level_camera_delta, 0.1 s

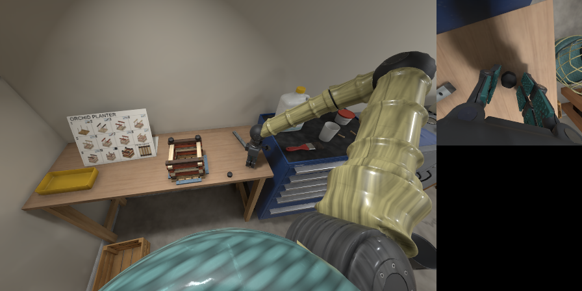R 200 755 591, 0 100 0, -39 0 -92, 43. Base. Head -27 46. Camera 780, 0 72 69, 100 0 0

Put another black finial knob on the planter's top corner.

R500500500500500500460 B500500500
